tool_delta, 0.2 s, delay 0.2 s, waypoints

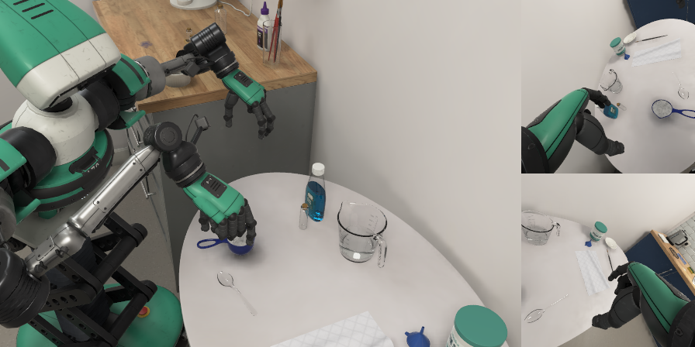R -54 660 676, 2 100 1, 91 -1 -41, 53, tips 15 -1 124, 16 91 125, 6 44 74, -10 40 66, -21 39 60. L -27 650 1025, 0 100 0, -89 0 46, 79, tips 15 1 124, 24 -91 125, 6 -94 125, -10 -40 66, -21 -39 60. Camera 1687, 1 61 79, 100 -1 0

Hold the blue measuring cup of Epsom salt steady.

R510473530498504505475t500520500i500487500m500500501r500500500l500500500 L531473530500501533464t500480500i500519500m500520500r500500500l500500501
